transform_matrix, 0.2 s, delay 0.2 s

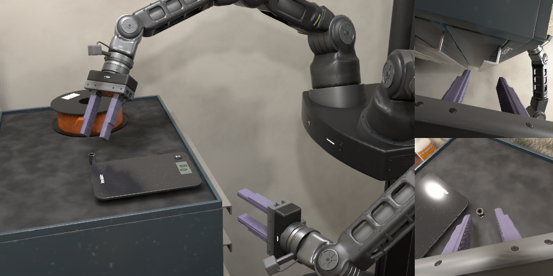R 761 29 171, 42 49 -76, 76 -65 0, 42. L 479 271 61, 35 -94 0, 1 0 100, 50. Camera 815 1257 665, -23 -89 -39, -97 26 -2
right matrix: 0.498 0.760 0.418 0.761 0.580 -0.650 0.491 0.029 0.644 -0.002 -0.765 0.171; gripper: 0.042
left matrix: 0.938 0.005 0.347 0.479 0.347 0.001 -0.938 0.271 -0.005 1.000 0.000 0.061; gripper: 0.050

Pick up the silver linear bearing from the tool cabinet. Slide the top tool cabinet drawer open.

right matrix: 0.478 0.782 0.400 0.766 0.598 -0.623 0.504 0.041 0.643 -0.002 -0.765 0.155; gripper: 0.032
left matrix: 0.938 0.005 0.347 0.496 0.347 0.001 -0.938 0.262 -0.005 1.000 -0.001 0.062
